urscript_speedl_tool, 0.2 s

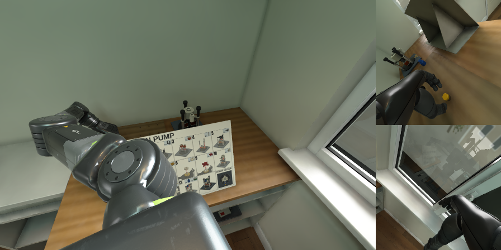R 499 175 -87, 0 100 0, 91 0 42, 96, tips 15 -12 123, 21 106 124, 4 106 125, -13 107 122, -28 104 102. L -389 582 519, 0 100 0, -100 0 3, 38, tips 15 -20 125, 24 -74 126, 6 -73 125, -10 -40 66, -21 -39 59. Base. Head 65 41. Camera 1484, 0 65 76, 100 0 0

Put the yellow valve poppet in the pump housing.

speedl(in_tool([0.000, 0.000, 0.000, 0.00, 0.00, 0.00]), a=5) # right
rq_move(0) # right
set_thumb([0.000, 0.000, 0.000]) # right
set_index([0.000, 0.000, 0.000]) # right
set_middle([0.000, 0.000, 0.000]) # right
set_ring([0.000, 0.000, 0.000]) # right
set_little([0.000, 0.000, 0.000]) # right
speedl(in_tool([0.002, -0.003, 0.037, 0.00, 0.00, 0.00]), a=5) # left
rq_move(162) # left
set_thumb([0.001, -0.014, 0.000]) # left
set_index([0.002, 0.016, 0.000]) # left
set_middle([0.000, 0.000, 0.000]) # left
set_ring([0.000, 0.000, 0.000]) # left
set_little([0.000, 0.000, 0.000]) # left
set_base([0.000, 0.000, 0.00])
set_head([0.00, 0.00])
